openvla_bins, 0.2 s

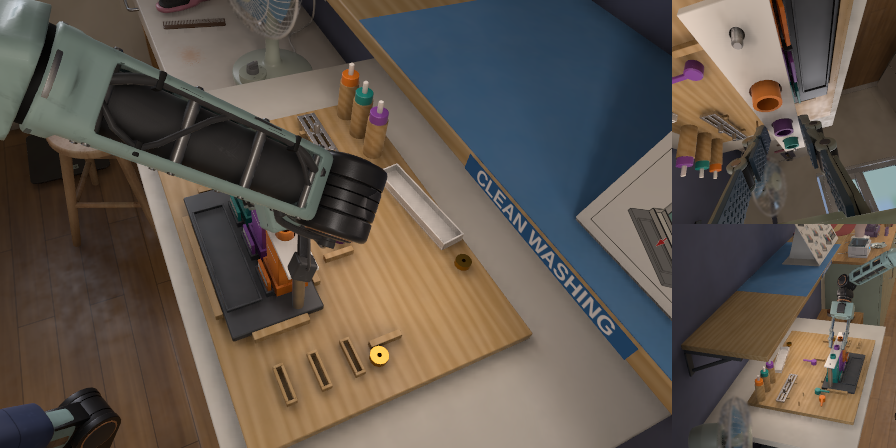R -93 -46 687, -35 -8 93, -91 28 -32, 41. Base. Camera 671, 8 -62 -78

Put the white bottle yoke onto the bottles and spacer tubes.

128 130 131 128 128 128 59 128 128 128
